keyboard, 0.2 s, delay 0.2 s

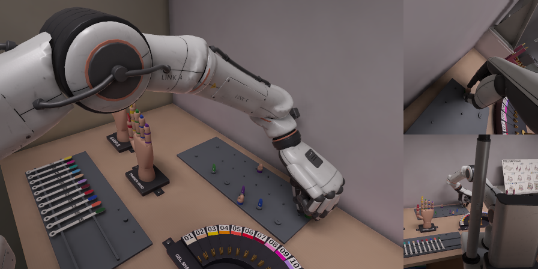R 283 518 461, 4 100 -4, 73 -6 -68, 7, tips 21 46 176, 22 85 178, 9 64 89, -14 60 80, -31 60 72. Base. Camera 548, 1 54 84, 100 -2 0

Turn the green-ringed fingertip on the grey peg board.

> z9 thumb 0 -1 0 middle 0 0 5 ring 0 -1 5 little 0 -1 3
